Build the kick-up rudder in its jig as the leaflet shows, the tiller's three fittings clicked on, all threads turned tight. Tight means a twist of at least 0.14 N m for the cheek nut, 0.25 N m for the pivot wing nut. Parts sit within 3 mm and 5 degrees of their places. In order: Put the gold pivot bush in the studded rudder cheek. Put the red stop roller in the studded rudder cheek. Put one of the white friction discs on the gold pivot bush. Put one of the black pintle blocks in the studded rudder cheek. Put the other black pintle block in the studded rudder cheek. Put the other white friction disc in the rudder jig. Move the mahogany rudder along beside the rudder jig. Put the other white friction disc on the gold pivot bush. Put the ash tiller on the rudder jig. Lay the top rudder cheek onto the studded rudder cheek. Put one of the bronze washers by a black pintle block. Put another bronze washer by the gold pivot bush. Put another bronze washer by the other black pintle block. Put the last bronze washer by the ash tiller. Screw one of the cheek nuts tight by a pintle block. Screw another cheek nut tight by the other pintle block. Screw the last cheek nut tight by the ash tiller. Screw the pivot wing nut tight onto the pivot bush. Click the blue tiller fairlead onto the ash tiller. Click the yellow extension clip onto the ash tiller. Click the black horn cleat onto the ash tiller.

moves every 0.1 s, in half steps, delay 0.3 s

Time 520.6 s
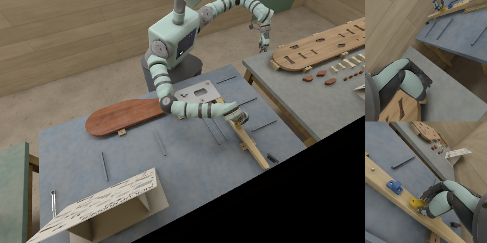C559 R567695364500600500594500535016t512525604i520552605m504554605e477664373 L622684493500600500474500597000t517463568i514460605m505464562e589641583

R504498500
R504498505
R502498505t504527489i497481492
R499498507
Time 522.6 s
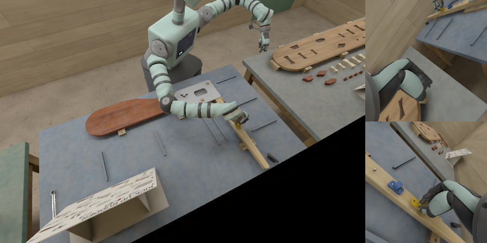C559 R567695365500600500593500536008t512528604i517540601m504556605e477664373 L622683493500600500474500597000t517463568i514460605m505464562e589641583

hold
hold
hold
R501504502t506526488i500498499m499483492
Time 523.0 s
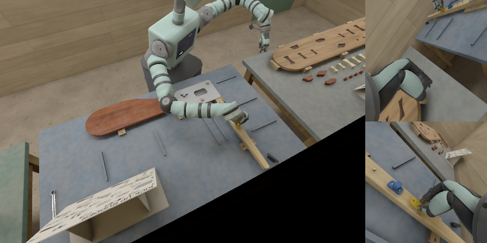C559 R567695364500600500593500536007t513529603i517541602m505557605e477664373 L622683493500600500474500597000t517463568i514460605m505464562e589641583

R501508502
R500512500
R500516500
R500518500
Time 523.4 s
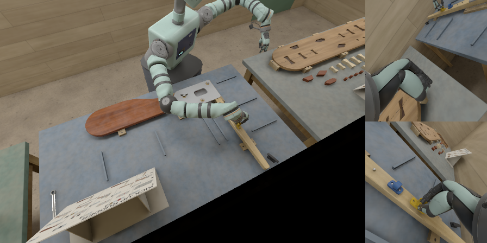C559 R567695364500600500593500536007t513529604i517541602m505557605e477664373 L622683493500600500474500597000t517463568i514460605m505464562e589641583

R500520500t503526487i500492495m499487495
hold
hold
hold
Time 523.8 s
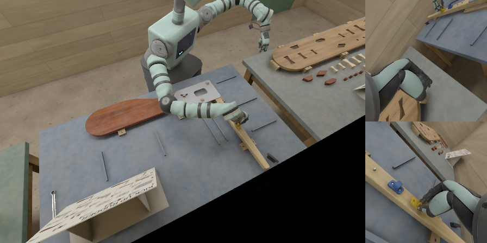C559 R567695364501600500593499536007t513529604i517541602m504557605e477664373 L622683493500600500474500597000t517463568i514460605m505464562e589641583

R500516500t503520492i500495498m501490497
R500514500t501507498i500498499m500497499
R500512500t500499500i500501500m500501500
Rt500499500i500502500
R498516501t500499500i500503501m500502500
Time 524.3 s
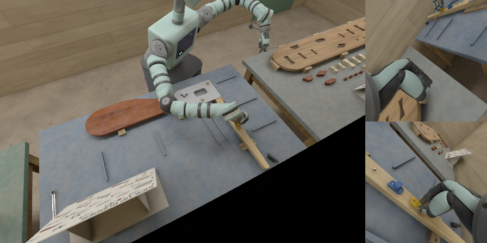C559 R567696364501600500594499535008t512528603i517540601m504557606e477664373 L622683493500600500474500597000t517463568i514460605m505464562e589641583

R497518499t500499500i500505501m500503500
R497520499t500495500i500512503m500505500
Rt501495500i501519505m500503500
Ri501523506m500499500
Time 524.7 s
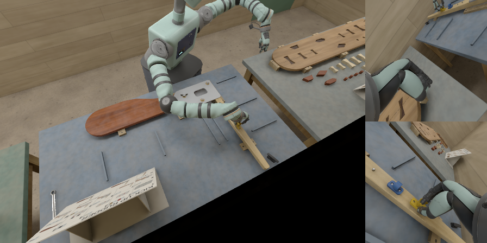C559 R567696365501600500594499535013t512524604i517539600m503560606e477665373 L622683494500600500474500597000t517463568i514460605m505464562e589641583

Ri501521504
Ri501520503m500492498
Rt500504500i501513503m500496498
Rt500504501i500509503m500496498
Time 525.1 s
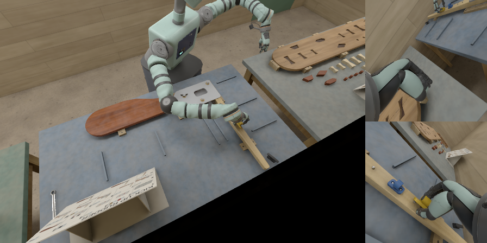C559 R568698365500600500593500535026t513520604i518550602m503566607e477665373 L622684493500600500474500597000t517463568i514460605m505464562e589641583

Ri500507503m500497499
Rt500504501m500497499
Rt500504500m500498499
Rt500505500
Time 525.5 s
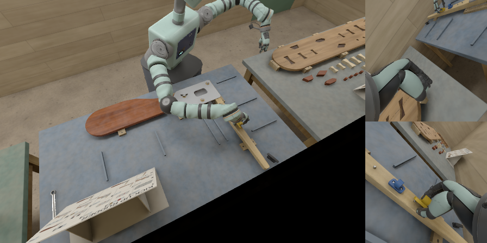C559 R567698365500600500593500536024t513523605i517551603m503568606e477665373 L622683493500600500474500597000t517463568i514460605m505464562e589641583

Rt500506499
Rm500498499
Rt500505500
Rt500505499i500503502m500496499
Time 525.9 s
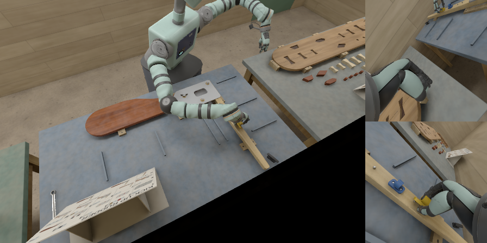C559 R567698365500600500594500535019t513528605i517551603m503568606e477665373 L622683493500600500474500597000t517463568i514460605m505464562e589641583

Rt501512495i500498500m500494498
Rt502519492i500493499m500491498
hold
Ri500494498
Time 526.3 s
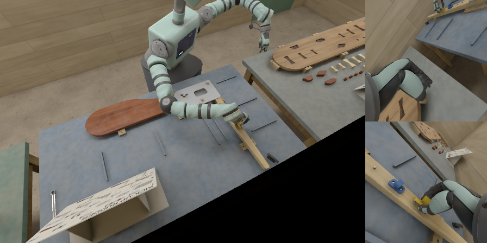C559 R567697365500600500594500535018t513529605i517551603m503568606e477665373 L622683493500600500474500597000t517463568i514460605m505464562e589641583

hold
hold
hold
hold
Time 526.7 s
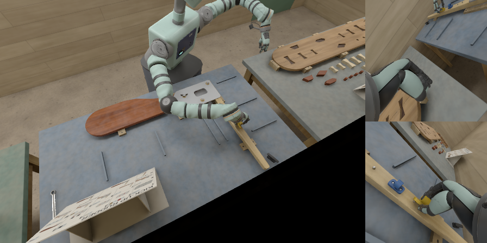C559 R567698365500600500594500535017t513530604i518551603m503567606e477665373 L622683493500600500474500597000t517463568i514460605m505464562e589641583

R497504499
R497502499
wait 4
R497498499
R499494498
R502492499
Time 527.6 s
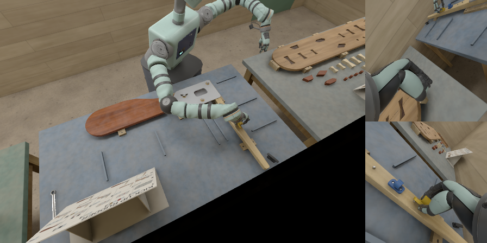C559 R567698365500600500594500535017t513530604i518551603m503567606e477665373 L622683493500600500474500597000t517463568i514460605m505464562e589641584

R502490499i499492498
R503490501t501512495i499493498m501492498
R504492500m501491498
R502494499
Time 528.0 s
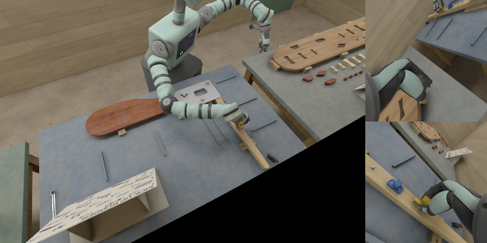C559 R568697364500600500594500535009t514536602i518549603m503565605e478665373 L622683493500600500474500597000t517463568i514460605m505464562e589641584

R500496500i500493498
R498496501
hold
hold
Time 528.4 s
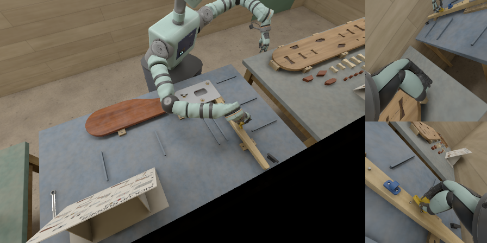C559 R569696364500600500594500535008t514535603i517548603m503565605e479664374 L622683493500600500474500597000t517463568i514460605m505464562e589641584

Rt500513494
R496498500500498500500
R493498499503486497500
R488498499505474496500
R488498499505474496500
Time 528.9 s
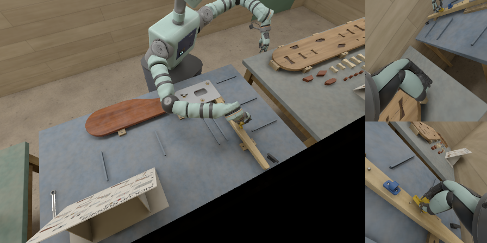C559 R569696364500600500593500536008t514535603i517547603m503564605e479664373 L622683493500600500474500597000t517463568i514460605m505464562e589641584

R491500500505480496500
R494506501502488499500
R496510502500496500500
R498508501
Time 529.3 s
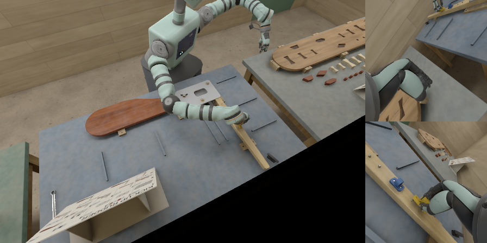C559 R567696364503600504585495552008t514535603i517547603m503564605e480665374 L622683493500600500474500597000t517463568i514460605m505464562e589641584

R497510499t499512495i500493497
R497514499
R499516498
R499520498
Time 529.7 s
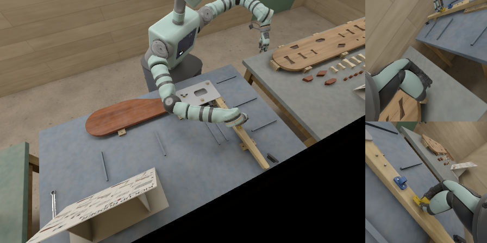C559 R567697364504600504584495553008t514535603i517547603m503564605e481666375 L622683493500600500474500597000t517463568i514460605m505464562e589641584

R497522499t501515494i500495499
hold
R499524498
hold
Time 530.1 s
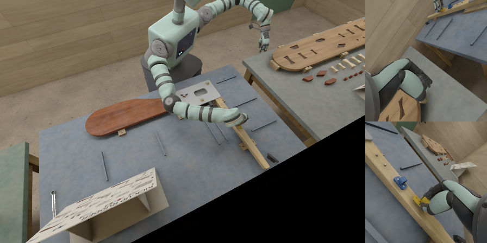C559 R567697364504600504585494553008t513534603i517547603m503564605e481666375 L622683494500600500474500597000t517463568i514460605m505464562e589641583

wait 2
R497514497
R497506497
R494504496
hold
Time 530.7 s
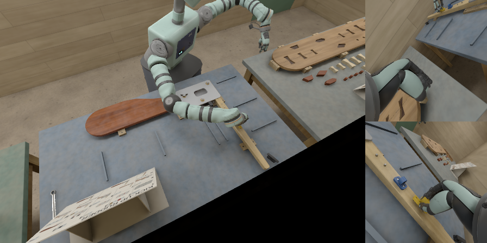C559 R567697364504600504584495553008t514535603i517547603m503564605e481666375 L622684493500600500474500597000t517463568i514460605m505464562e589641583

R496504495
R500506496
R504506500
R505506502
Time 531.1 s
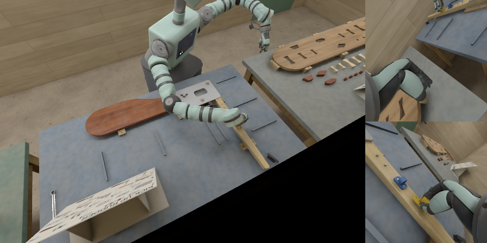C559 R567697364503600504584495553008t514535603i518548604m503564605e481666374 L622683493500600500474500597000t517463568i514460605m505464562e589641584

R502506504
R498506505
R495506504
R492506501
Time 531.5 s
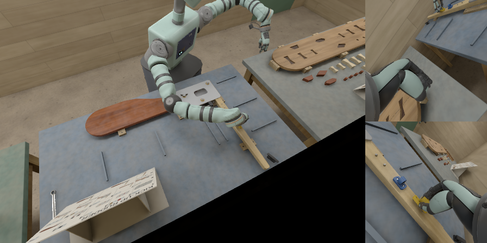C559 R567697364503600504584495553008t514535603i517547604m503564605e481666375 L622683493500600500474500597000t517463568i514460605m505464562e589641583

R491506500
R492506497
R497506497i500494497
R499506498
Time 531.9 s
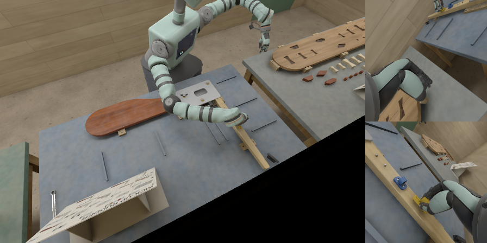C559 R567697364504600504585495553008t514535603i517547604m503564605e480666374 L622684493500600500474500597000t517463568i514460605m505464562e589641584

R499514498
R497522499
R497524499
hold
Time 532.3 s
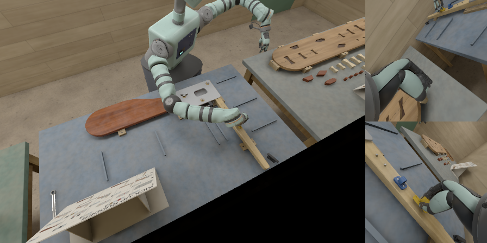C559 R567697364504600504584495553008t514535603i518548603m503564605e481666375 L622683493500600500474500597000t517463568i514460605m505464562e589641584

hold
hold
R502518499
R504514498
R504508498
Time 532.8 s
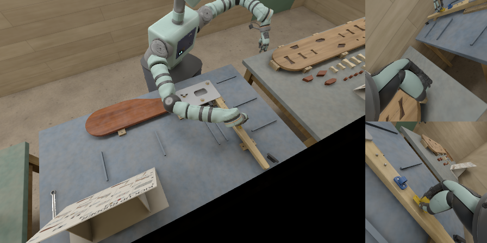C559 R567697364504600504585494553008t514535603i517548603m503565605e481666375 L622683494500600500474500597000t517463568i514460605m505464562e589641583

R506504499
R508500499
R506496499
hold
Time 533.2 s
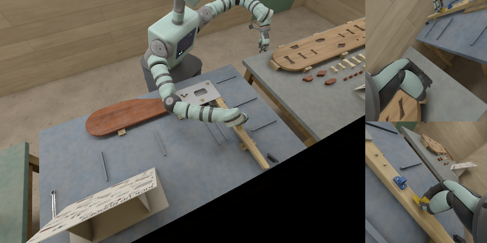C559 R568697364503600504584495553008t515535603i518548603m503564605e482666375 L622683493500600500474500597000t517463568i514460605m505464562e589641583

R498494501
hold
hold
hold
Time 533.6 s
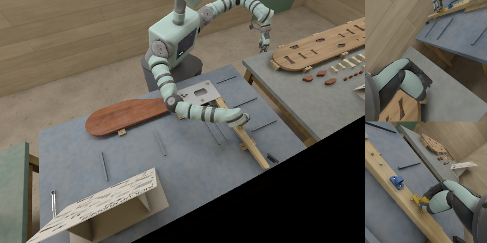C559 R569697363503600504584496553008t516535603i518548603m503564605e483665375 L623684493500600500474500597000t517463568i514460605m505464562e589641584

hold
R494500501500496500500
R487500501500490500500
R487498501500490500500
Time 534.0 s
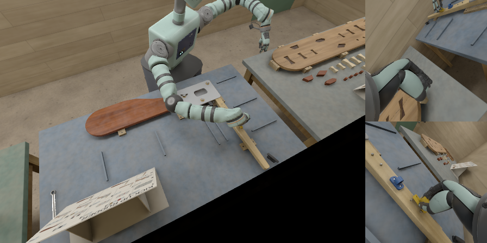C559 R569696363503600504584495554008t515535603i518548603m503564605e483665375 L622683493500600500474500597000t517463568i514460605m505464562e589641584

R489498501500492500500
R494502501
R496506502
R498508501
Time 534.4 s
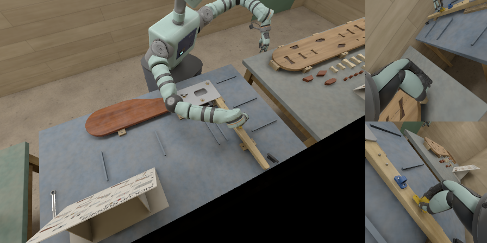C559 R567697363503600504581495559008t515535603i518548603m503564605e483665375 L622683493500600500474500597000t517463568i514460605m505464562e589641584

R498512501
R498514501t498515493
R498518501
R498522501
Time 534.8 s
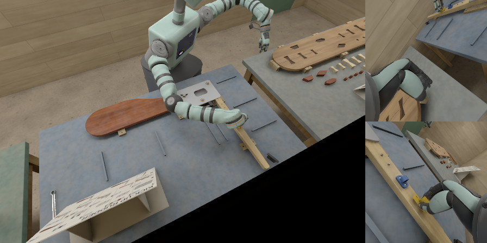C559 R567697363503600504581495559008t515535603i517548603m503564605e483666375 L622683493500600500474500597000t517463568i514460605m505464562e589641584

R498524501t500515493i500494498
hold
hold
hold
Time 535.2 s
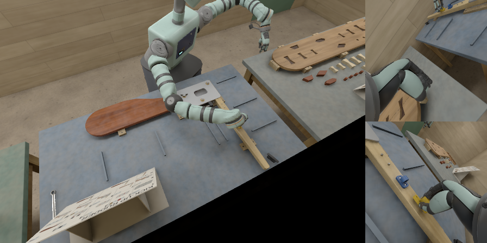C559 R567697364504600504581494559008t515535603i517548603m503564605e483666375 L622683493500600500474500597000t517463568i514460605m505464562e589641583

R498516501
R497508499
R495506498
R492506497
R497506497
R501506497
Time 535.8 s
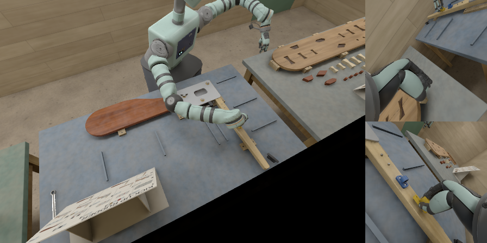C559 R567697363503600504581495559008t515535603i518548603m503564605e483666375 L622684493500600500474500597000t517463568i514460605m505464562e589641583

R503506501
R504506505
R502506505
R501506506
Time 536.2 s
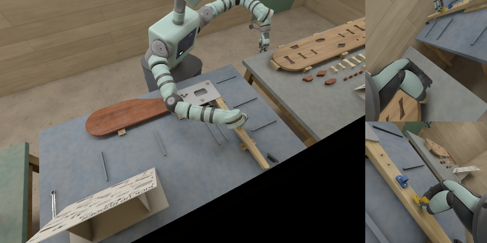C559 R567697363503600504580495559008t515535603i518548603m503564605e483666375 L622683493500600500474500597000t517463568i514460605m505464562e589641584

R496506506
R493506503
R492506501
R493506499
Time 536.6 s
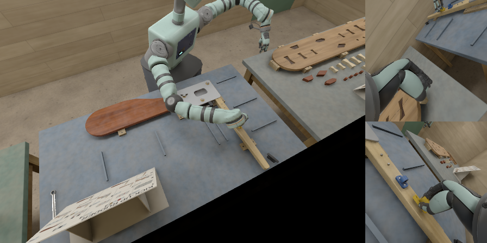C559 R567697364503600504581495559008t515535603i518547603m503564605e483666375 L622683493500600500474500597000t517463568i514460605m505464562e589641583

R496506500
R500508500
R500516500
R498524501
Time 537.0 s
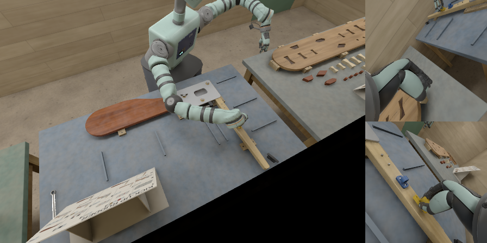C559 R567697364503600504581495559008t515535603i517548603m503564605e482666375 L622683493500600500474500597000t517463568i514460605m505464562e589641584

hold
hold
hold
hold
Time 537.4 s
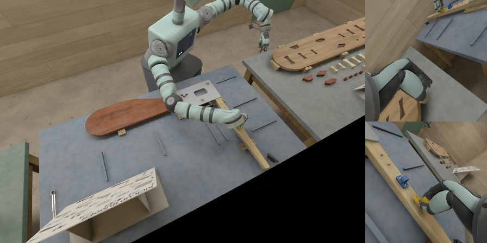C559 R567697364504600504581494559008t515535603i517548603m503564605e483666375 L622683494500600500474500597000t517463568i514460605m505464562e589641583

R500520500
R503516501
R504510500
R506506499
R507500501
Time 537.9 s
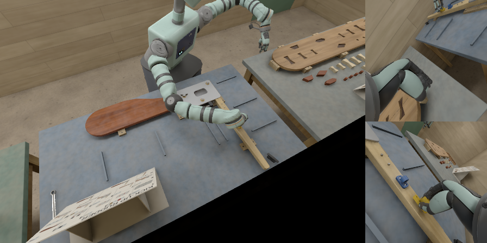C559 R567697364504600504581494559008t515535603i518547603m503564605e484666375 L622683493500600500474500597000t517463568i514460605m505464562e589641583

R507496501
R507496501
hold
hold
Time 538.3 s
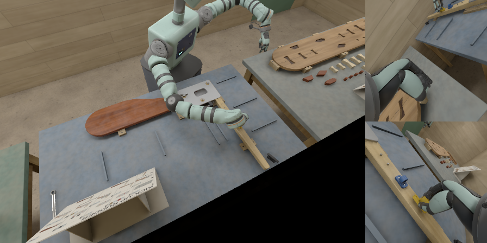C559 R568697363503600504581495559008t516535603i518548603m503563605e485665376 L622683493500600500474500597000t517463568i514460605m505464562e589641583

hold
hold
R492498501503500501500
R489500501503500503500
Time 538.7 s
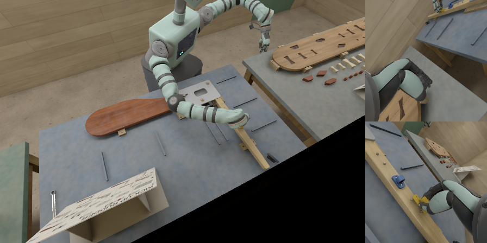C559 R569697364503600504580496559008t515535603i518548603m503564605e485665376 L622683493500600500474500597000t517463568i514460605m505464562e589641584

R488500499503498503500
R489500501503498503500
R494502501
R496504500
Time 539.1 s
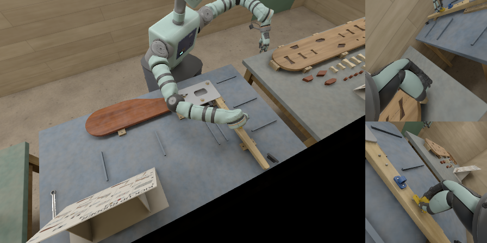C559 R567697364501600506580495559008t515535603i518548603m503564605e485665376 L622683493500600500474500597000t517463568i514460605m505464562e589641584

R496506502
R496510502
R496514500
R496516500
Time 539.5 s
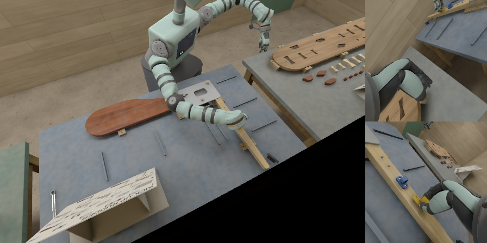C559 R567697363501600507580495560008t515535603i518548603m503564605e485665376 L622683493500600500474500597000t517463568i514460605m505464562e589641584

R497520499
R497522499
hold
R497524499
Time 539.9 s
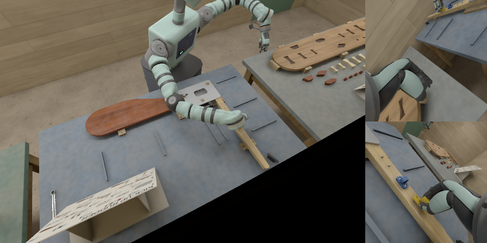C559 R567697364501600507580495559008t515535603i517548603m503564605e485665376 L622683493500600500474500597000t517463568i514460605m505464562e589641583

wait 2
R497514499
R496506500
R493504499
R492504497
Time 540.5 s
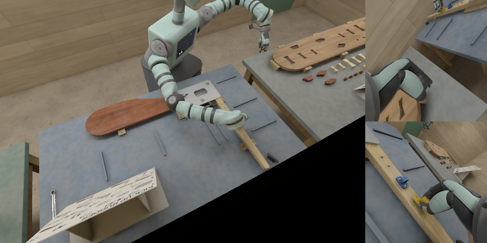C559 R567697364501600507580494559008t515535603i517548603m503564605e485665376 L622684494500600500474500597000t517463568i514460605m505464562e589641583

R495504498
R499504498
R503504501
R504504505
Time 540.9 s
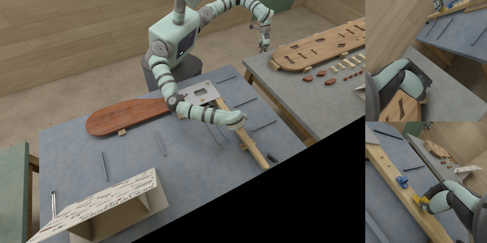C559 R566697363501600507580495560008t515536603i518548603m503564605e485665376 L622684493500600500474500597000t517463568i514460605m505464562e589641584

R502504505
R498506505
R494506505
R491504504
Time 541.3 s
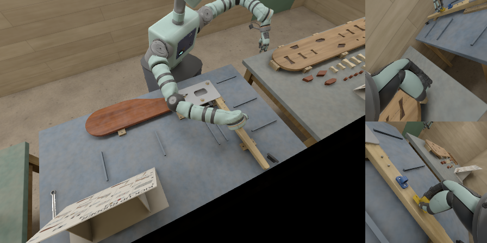C559 R567697363501600507580495560008t515535603i518548603m503564605e485665376 L622683493500600500474500597000t517463568i514460605m505464562e589641583

R492504501
R493504499
R496504500
R498506501
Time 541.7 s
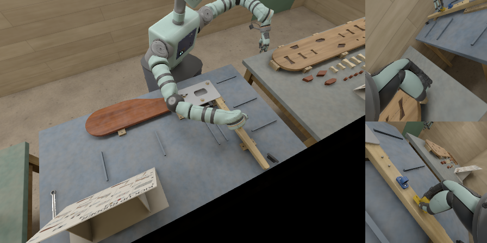C559 R566697364501600507580495559008t515535603i517548603m503564605e484665375 L622684493500600500474500597000t517463568i514460605m505464562e589641584

R498514501
R498522501
R498524501
hold
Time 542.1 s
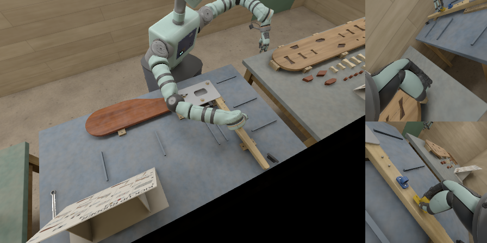C559 R567697363501600507580495559008t515536603i518548603m503564605e484665376 L622683493500600500474500597000t517463568i514460605m505464562e589641584

hold
hold
R500518500
R502514499
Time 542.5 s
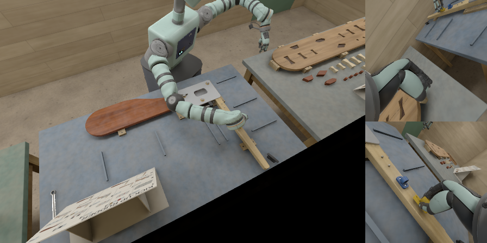C559 R567697364502600507580494559008t515535603i517548603m503564605e485665376 L622683493500600500474500597000t517463568i514460605m505464562e589641583

R504508500
R505504502
R507500501
R507496501
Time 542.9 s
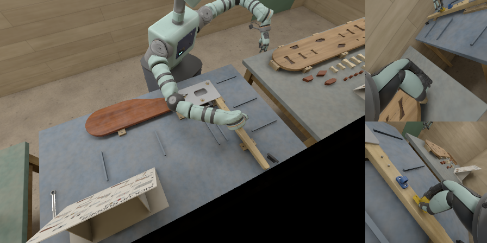C559 R567697363501600507580495559008t515535603i518548603m503564605e486665376 L622683493500600500474500597000t517463568i514460605m505464562e589641583

hold
R501496502
hold
hold
